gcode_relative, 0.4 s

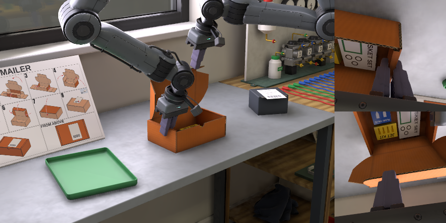R 324 -31 251, 34 8 -94, -24 97 0, 0. L 266 107 63, 33 8 -94, -23 97 0, 9. Base. Camera -1128 787 659, 85 -42 -32, -44 -90 -1

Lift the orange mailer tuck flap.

T1 G91 G1 X6.4 Y1.9 Z-56.3 A0.0 B0.0 C0.0 S0.3
T2 G91 G1 X0.0 Y0.0 Z0.0 A0.0 B0.0 C0.0 S6.7
